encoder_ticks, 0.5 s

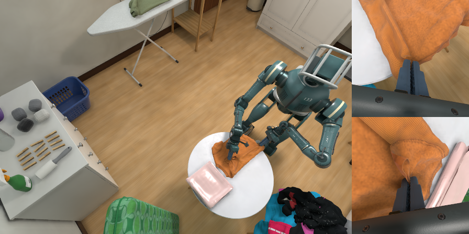R joints 41 5 -30 76 28 -71 75, 630 -40 741, 52 36 -78, 54 57 62, 3. L joints 77 27 -117 133 16 -89 -118, 370 54 733, 69 -13 -71, -64 -57 -52, 3. Torso joints 262. Base. Camera 1215 -14 2134, -34 -33 -88, -73 68 2
2519,2109,1707,2917,2366,1235,2904,3,2927,2351,721,3565,2226,1040,701,3,262,0,0,2048

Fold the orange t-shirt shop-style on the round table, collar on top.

2519,2109,1707,2917,2366,1235,2905,18,2929,2353,719,3566,2224,1045,697,16,262,0,0,2048
